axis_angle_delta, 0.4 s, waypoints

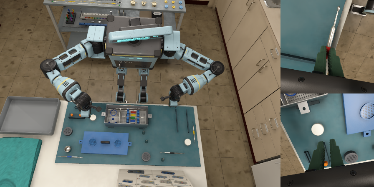R 491 -271 164, 1 0 -100, 100 0 1, 12. L 343 291 49, 0 -2 -100, -100 -2 0, 6. Base. Camera 976 4 1358, -48 4 -88, -2 100 5

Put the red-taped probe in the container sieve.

right position: 0.0 0.0 0.0
left position: 2.3 -10.6 6.6; rotation: 0.38 0.88 -0.29 1.5; gripper: 0.0
base: 0.0 0.0 0.0
